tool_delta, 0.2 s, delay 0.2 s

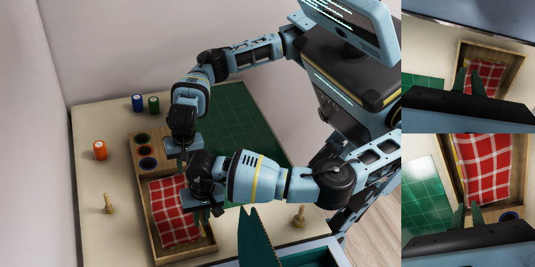R -43 995 879, 1 100 -5, -97 -1 -26, 16. L 8 992 685, 0 100 -6, -97 -2 -25, 15. Base. Camera 1066, 0 69 72, 100 -1 0

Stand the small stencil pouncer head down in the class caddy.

R463523475501498496526 L494467474499499547554 B500500500
